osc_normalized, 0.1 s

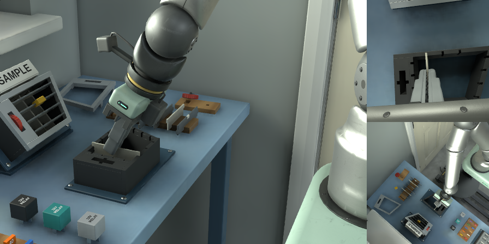R 466 -55 59, 44 3 -90, 0 -100 -4, 2. Base. Camera 42 707 487, 34 -85 -41, -93 -38 2

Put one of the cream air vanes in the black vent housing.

[0.000, 0.005, -0.013, 0.000, 0.000, 0.000, 1.00, 0.000, 0.000, 0.000]
